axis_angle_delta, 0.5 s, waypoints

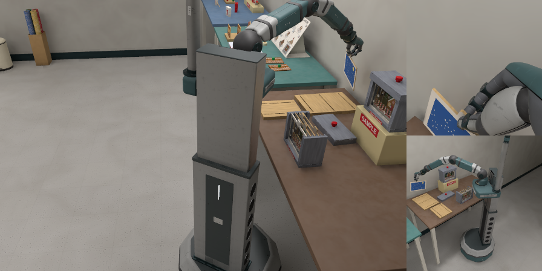R 806 -305 293, 34 17 -92, 67 -73 12, 0, tips 18 39 125, 19 53 123, 3 50 121. Base. Camera -1216 -503 974, 74 40 -54, 48 -88 0

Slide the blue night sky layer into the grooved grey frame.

position: -7.9 -7.3 5.7; rotation: 0.44 0.25 -0.86 12.0; thumb: 0.1 2.0 -0.8; index: 0.0 -1.2 -0.6; middle: 0.1 -0.6 -0.3
base: 0.0 0.0 0.0
